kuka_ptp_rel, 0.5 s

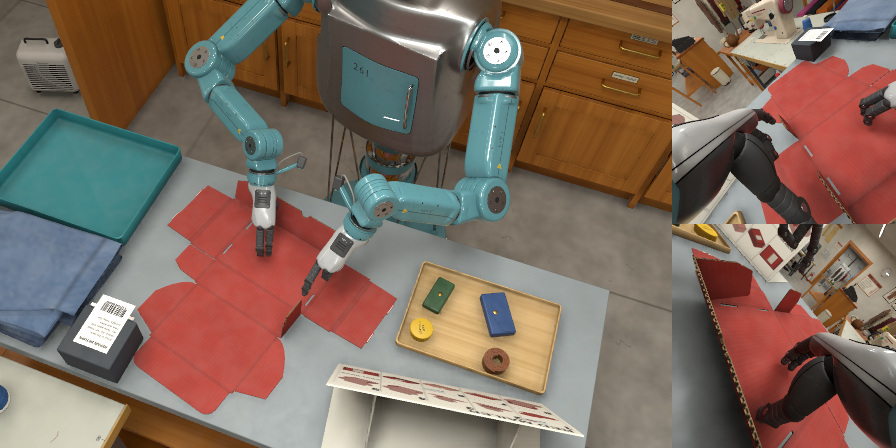R joints 61 30 -73 102 33 -64 44, 521 -57 27, 2 1 -100, 88 47 2, 72, tips 18 4 125, 21 91 126, 4 91 125. L joints 57 23 -36 95 40 -94 38, 565 135 125, -20 -16 -97, -98 9 19, 96, tips 15 34 109, 21 -127 109, 5 -38 83. Torso joints 281. Base. Camera 1208 496 1337, -50 -28 -82, -52 85 3

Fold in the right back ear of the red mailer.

R: PTP_REL {A1 12.25, A2 7.65, A3 4.60, A4 -1.94, A5 22.51, A6 -4.39, A7 -14.49}
R: GRIP(96.0)
R: SET_thumb({thumb_x -3.3, thumb_y -27.1, thumb_z -11.7})
R: SET_index({index_x 0.1, index_y 24.6, index_z -11.7})
R: SET_middle({middle_x -0.1, middle_y 26.6, middle_z -10.3})
L: PTP_REL {A1 1.37, A2 0.29, A3 -3.42, A4 -0.15, A5 7.83, A6 11.37, A7 -26.90}
L: SET_thumb({thumb_x -0.4, thumb_y -7.5, thumb_z 4.5})
L: SET_index({index_x -0.1, index_y 19.0, index_z 10.5})
L: SET_middle({middle_x -0.5, middle_y -20.5, middle_z 11.5})
SET_torso({t1 1.0})
